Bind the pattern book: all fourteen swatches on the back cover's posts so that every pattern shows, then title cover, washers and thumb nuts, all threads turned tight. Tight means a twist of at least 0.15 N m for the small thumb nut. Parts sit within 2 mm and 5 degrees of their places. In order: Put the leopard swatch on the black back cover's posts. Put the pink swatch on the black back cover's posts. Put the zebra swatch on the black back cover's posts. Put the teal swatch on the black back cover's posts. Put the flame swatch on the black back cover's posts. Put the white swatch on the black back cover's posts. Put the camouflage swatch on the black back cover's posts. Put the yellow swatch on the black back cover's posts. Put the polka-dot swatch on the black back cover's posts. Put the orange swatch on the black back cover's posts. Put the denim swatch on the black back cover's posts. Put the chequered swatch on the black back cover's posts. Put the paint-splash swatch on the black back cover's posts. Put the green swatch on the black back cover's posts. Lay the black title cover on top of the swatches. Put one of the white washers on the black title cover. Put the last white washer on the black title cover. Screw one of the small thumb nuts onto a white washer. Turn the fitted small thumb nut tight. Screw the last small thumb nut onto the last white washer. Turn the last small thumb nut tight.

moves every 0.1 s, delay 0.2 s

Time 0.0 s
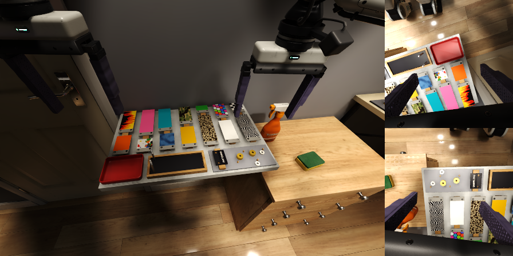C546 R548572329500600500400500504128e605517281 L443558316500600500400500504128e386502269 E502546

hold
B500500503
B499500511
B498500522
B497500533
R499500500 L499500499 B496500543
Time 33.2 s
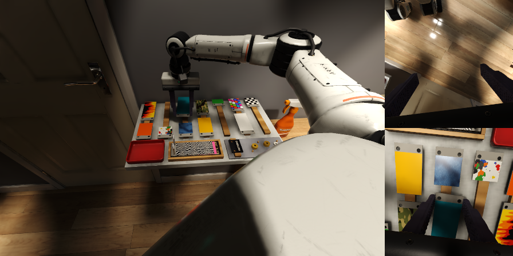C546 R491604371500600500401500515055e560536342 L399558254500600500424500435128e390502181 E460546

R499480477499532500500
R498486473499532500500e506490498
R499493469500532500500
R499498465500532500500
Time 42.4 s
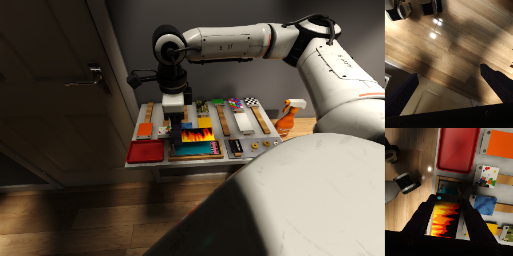C546 R489597331500600500493500600055e563530341 L399558254500600500424500435128e390502181 E460546

R495504500
R498505500
R499504500
R500504500
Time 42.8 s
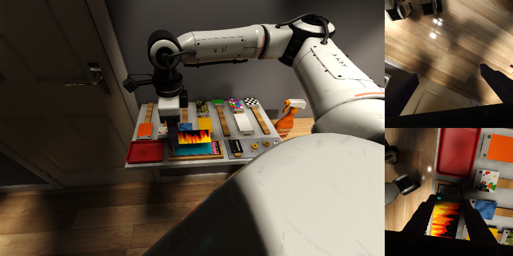C546 R486599331500600500493500600055e560531342 L399558254500600500424500435128e390503181 E460546

R500505500
R500511500
R500518500
R500522500
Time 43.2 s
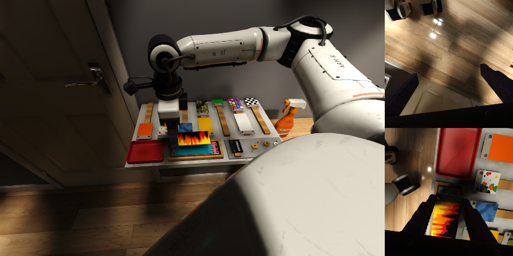C546 R486601331500600500493500600055e560532342 L399558254500600500424500435128e390503181 E460546

R500522500
R500518500
R500511500500500501513
hold
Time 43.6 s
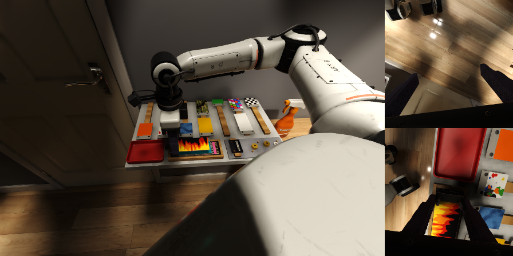C546 R486611331500600500493500600055e560536342 L399558254500600500424500435128e390503181 E460546

R500501500
hold
hold
hold
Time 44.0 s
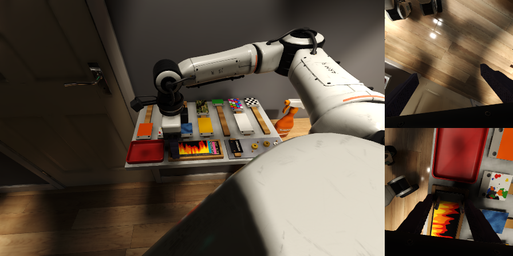C546 R486613331500600500493500600068e560537342 L399558254500600500424500435128e390503181 E460546

R500490500500497500500
R500479500500494500500
R501471500500489500500
R502468500500484499500
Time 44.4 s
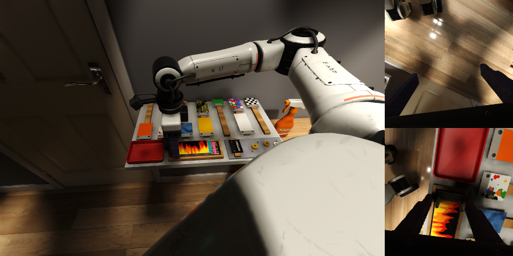C546 R486606331499600500486500599068e561535342 L399558254500600500424500435128e390503181 E460546

R507470503500481499500
R517475506500479500500e517489495
R535487512500476500500
R550498517500472500500
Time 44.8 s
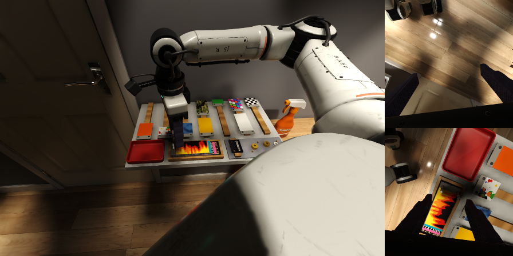C546 R490595332500600500461500592068e565530341 L399558254500600500424500435128e390502181 E460546

R556502519500470500500
R557502520500470499500
R557503520500470499500
R557504519500470499500
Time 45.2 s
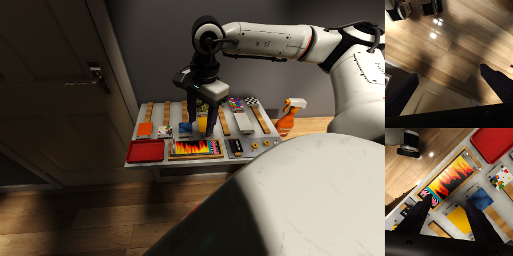C546 R513594341499600500425499566068e588534332 L399557254500600500424500435128e390502181 E460546

R557507519500470499500
R556512520500471499500
R552521518500472499500
R546527516501474499500
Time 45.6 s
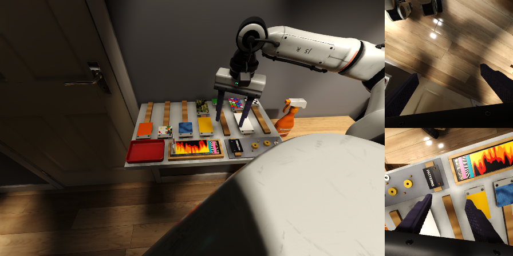C546 R542599350499600499402499521068e607540317 L399557254500600500424500435128e390502181 E460546

R534524512501480499500
R523517508501487499500
R511509505501494499500
hold
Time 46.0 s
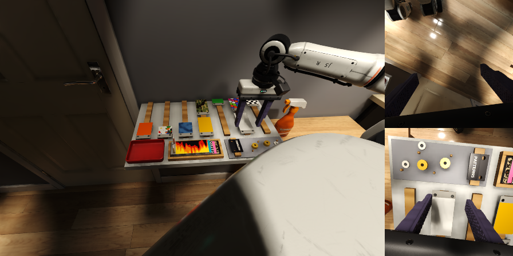C546 R555607354499600500400499495068e614541308 L399557254500600500424500435128e390502181 E460546

R500500500
hold
R500501500
R500508500
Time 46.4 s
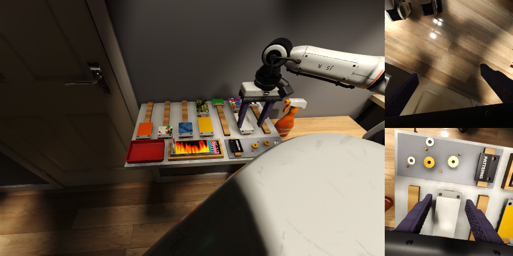C546 R556608355500600500400500494068e615541308 L399557254500600500424500435128e390502181 E460546

R499516500
R499516500
R500512500
R500506500
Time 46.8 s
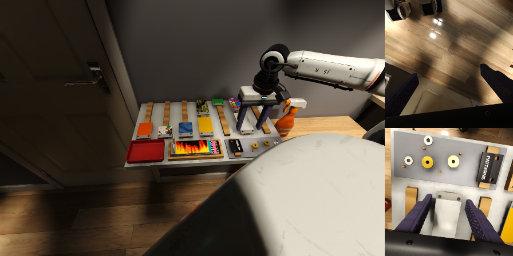C546 R555613355500600500400500494068e614541308 L399557254500600500424500435128e390502181 E460546

hold
hold
R500500500500500500476
hold
hold
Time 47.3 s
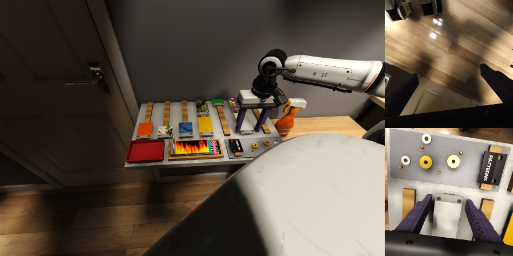C546 R555615355500600500400500494068e614541308 L399557254500600500424500435128e390502181 E460546

hold
hold
hold
R500492500
R498483499500501500500
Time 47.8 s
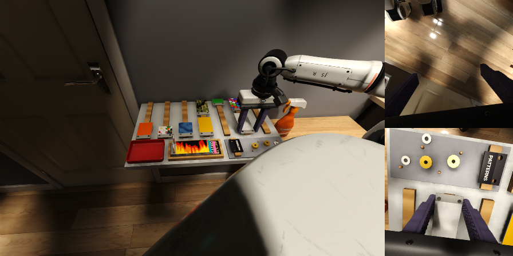C546 R555615355500600500400500494055e614541308 L399557254500600500424500435128e390502181 E460546

R488477495500510500500
R476473491499520500500
R466470489499527500500
R460470486500531500500
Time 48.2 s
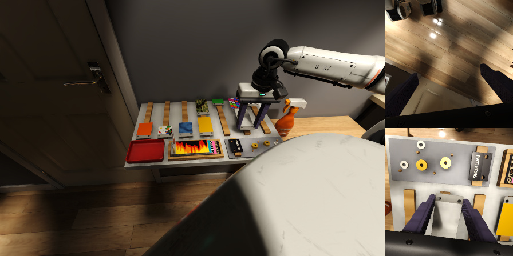C546 R550605353500600500401500510055e612540311 L399557254500600500424500435128e390502181 E460546

R455478484500533500500
R452488483499533500500e470490529
R449495482499533501500e465488529
R447500482500534501500e462489528
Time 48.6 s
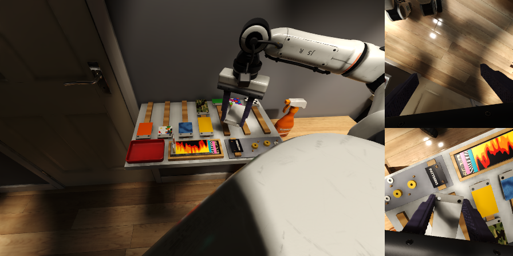C546 R528596345501600500421501561055e601539323 L399558254500600500424500435128e390503181 E460546

R447502481500534501500e456490527
R447500482500533501500e454490524
R448501482500533501500e453489520
R452501483500531501500e453493516
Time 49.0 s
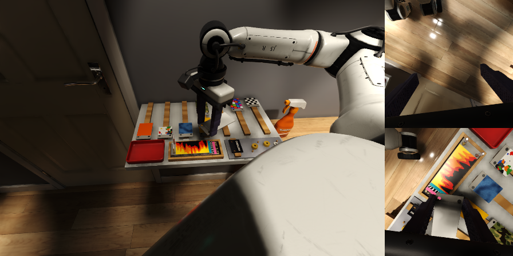C546 R504596337501600500461500592055e581533336 L399558254500600500424500435128e390502181 E460546

R462500486500524501500e463495510
R475501491500516501500
R488501496500508501500
hold
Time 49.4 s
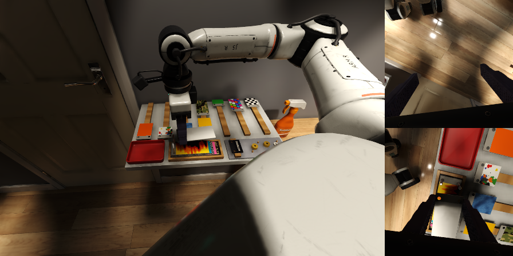C546 R489596331501600500492500600055e564530341 L399558254500600500424500435128e390502181 E460546

R500500500
hold
hold
R496502500
R492504500500501500500
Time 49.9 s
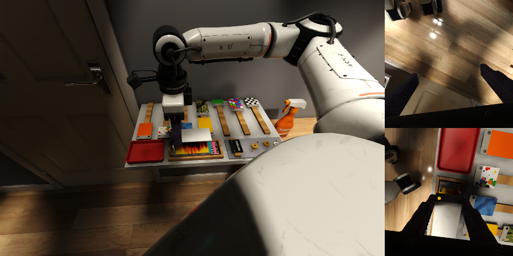C546 R489597331500600500493500600055e564530341 L399558254500600500424500435128e390502181 E460546

R493505500
R496505500
R498504499
R499503500
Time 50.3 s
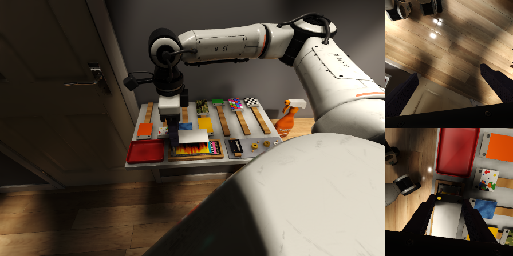C546 R486599331500600500494500600055e561531342 L399558254500600500424500435128e390502181 E460546

R500503500
R500505500
R500511500
R500517500
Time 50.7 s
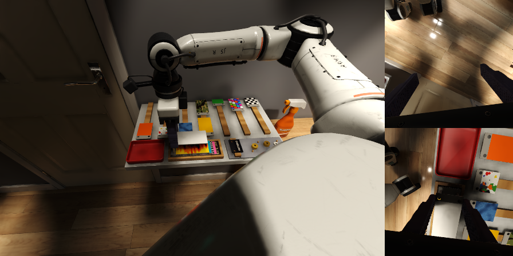C546 R486600331500600500494500600055e560532342 L399558254500600500424500435128e390502181 E460546

R500520500
R500521500
R501517500
R500510500500500500513
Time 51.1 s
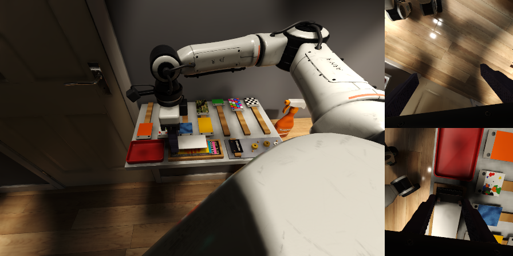C546 R486608331500600500494500600055e560535342 L399558254500600500424500435128e390502181 E460546

R500505500
hold
hold
hold
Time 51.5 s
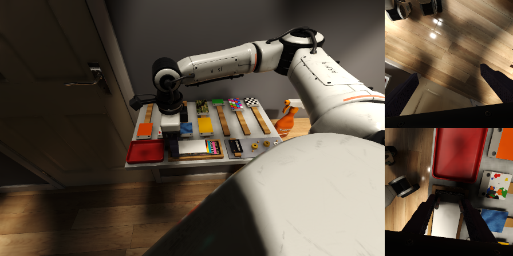C546 R486612331500600500494500600069e560536342 L399558254500600500424500435128e390502181 E460546

hold
R500489500500496500500
R500478500500492500500
R500471500500487500500
R501469501500482500500
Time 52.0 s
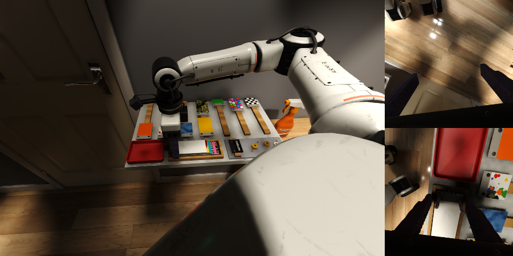C546 R486607331500600500488500599068e560535342 L399558254500600500424500435128e390502181 E460546

R504472508500477500500e506488498
R509478518500474500500e511490497
R517489534500471500500
R524499547500467500500
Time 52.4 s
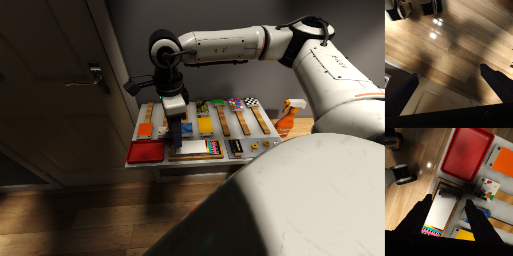C546 R488595335500600500455500589068e563530341 L399558254500600500424500435128e390502181 E460546

R527503552500465499500
R527504552500465499500
R526506551501465500500
R526510550501466500500
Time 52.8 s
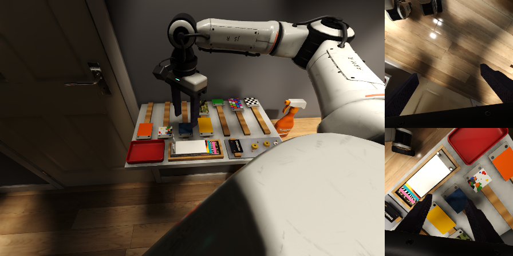C546 R498595354500600499421500561068e572533339 L399558254500600500424500435128e390502181 E460546

R524520547501467500500
R521529542501469500500
R515527531501476499500
R509519520502484499500e497503501
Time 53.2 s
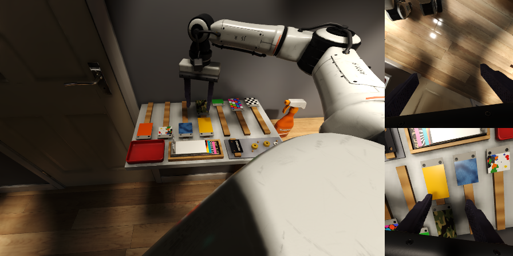C546 R509602376499600499401500514068e574537339 L399558254500600500424500435128e390502181 E460546

R504510509502492500500e500499500
R501503503
hold
hold
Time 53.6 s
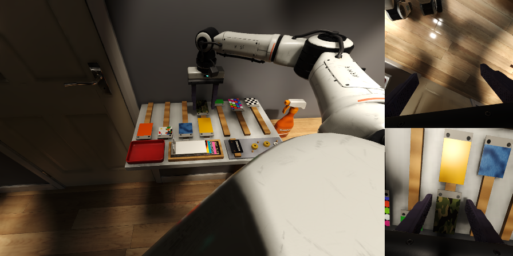C546 R513609383500600500400500493068e574538339 L399558254500600500424500435128e390503181 E460546

R499509500
R499517499
R500517499
R500512500
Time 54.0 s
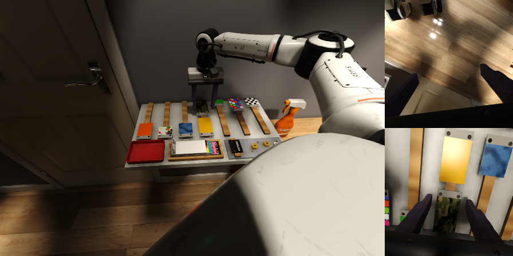C546 R513612383500600500400500494068e574539339 L399558254500600500424500435128e390503181 E460546

R500506500
hold
R500500500
R500500500500500500476
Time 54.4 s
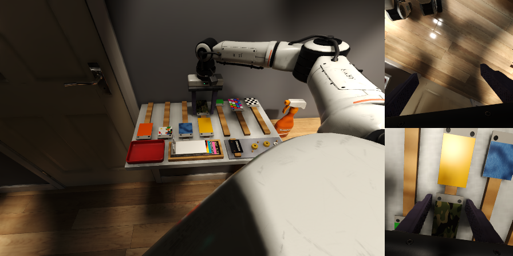C546 R513616383500600500400500494068e573540339 L399558254500600500424500435128e390503181 E460546

hold
hold
hold
hold
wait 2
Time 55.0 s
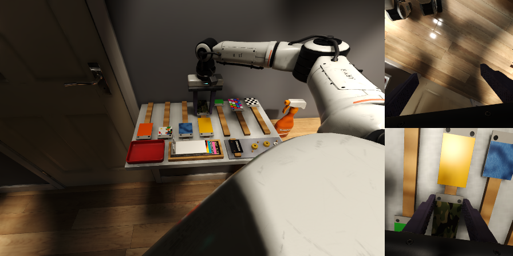C546 R513616383500600500400500494055e573540339 L399558254500600500424500435128e390503181 E460546

hold
R500492500
R500483499500502500500
R496476491500511500500
R492473482499521500500
R489471475499528500500
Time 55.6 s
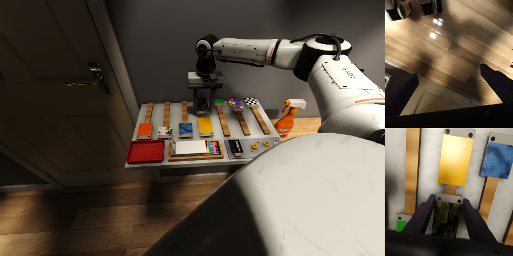C546 R512611382500600501400500497055e574538339 L399558254500600500424500435128e390503181 E460546

R487472471499531500500
R485478468500532500500
R484487465499532500500
R482494461499532500500e495494501
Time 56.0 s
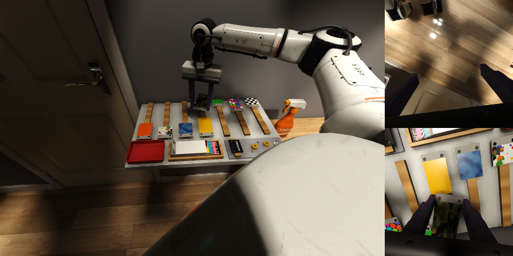C546 R507598371500600501408500540055e575535338 L399558254500600500424500435128e390503181 E460546

R481498459499532500500e492494502
R481501459499533500500e490497503
R481502459499533501500e488497503
R481501459500532500500
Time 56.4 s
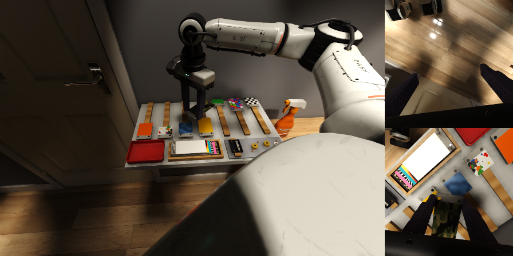C546 R499596353500600501438500579055e572533339 L399558254500600500424500435128e390502181 E460546

R482500460500531500500
R485501468499525501500
R490501478499518501500
R495501488499510500500
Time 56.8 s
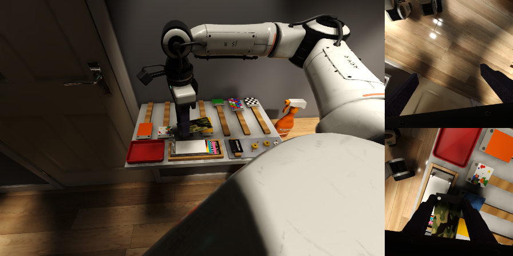C546 R491596336500600501481499598055e565531341 L399558254500600500424500435128e390502181 E460546

hold
R500500500
hold
hold
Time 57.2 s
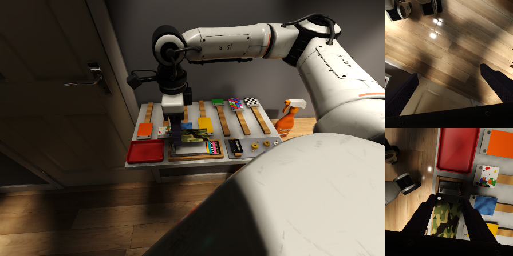C546 R489596331500600500494500600055e563531341 L399558254500600500424500435128e390502181 E460546

hold
R495502500
R491505499
R492506499
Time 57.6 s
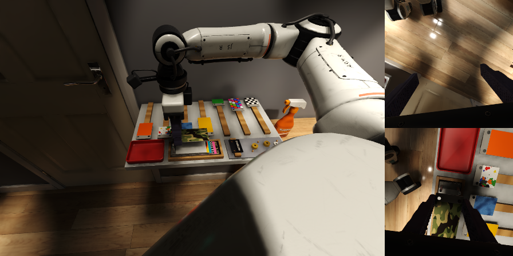C546 R487597331500600500494500600055e562531341 L399558254500600500424500435128e390502181 E460546

R496505500
R499504500
R500505500
R500507500
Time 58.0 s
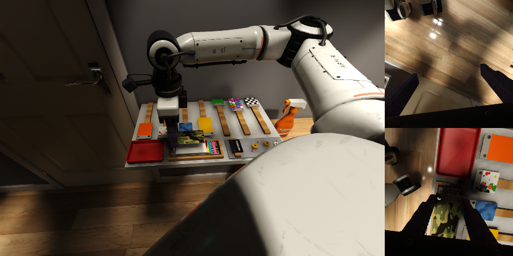C546 R486599331500600500494500600055e560532342 L399558254500600500424500435128e390502181 E460546

R500511500
R501518500
R500523500
R500520500
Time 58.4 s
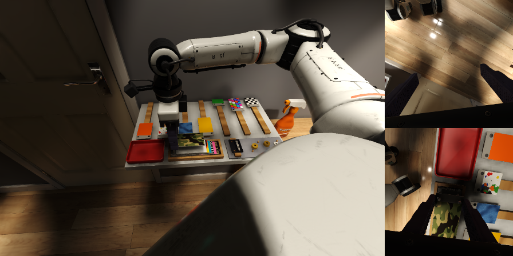C546 R486606331500600500494500600055e560534342 L399558254500600500424500435128e390502181 E460546

R500513500500500500513
R500506500
hold
R500500500
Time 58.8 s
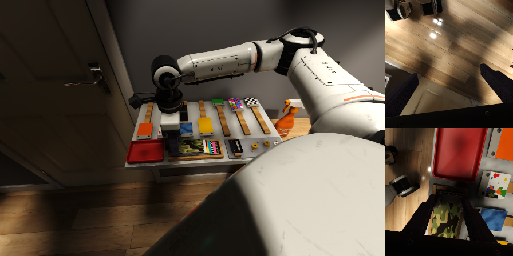C546 R486611331501600500494500600055e560537342 L399558254500600500424500435128e390502181 E460546

hold
hold
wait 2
R500491500500497500500e502493500
R500482500500492500500e501488499
